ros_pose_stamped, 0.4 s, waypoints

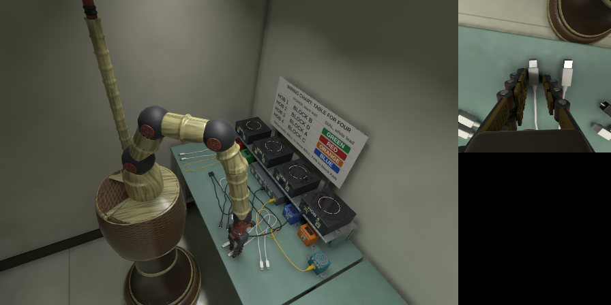R 397 -256 23, -5 -2 -100, -33 94 0, 26. Base. Camera 124 -779 1164, 27 71 -65, 95 -30 7
pose: {position: {x: 0.3973, y: -0.2560, z: 0.0228}, orientation: {x: 0.166, y: -0.986, z: 0.006, w: 0.028}}
gripper: {position: 0.0263}
base: {forward: 0.0000, left: 0.0000, turn_left: 0.000}

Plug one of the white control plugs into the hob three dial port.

pose: {position: {x: 0.3972, y: -0.2559, z: 0.0229}, orientation: {x: 0.166, y: -0.986, z: 0.006, w: 0.028}}
gripper: {position: 0.0001}
base: {forward: 0.0000, left: -0.0001, turn_left: 0.000}
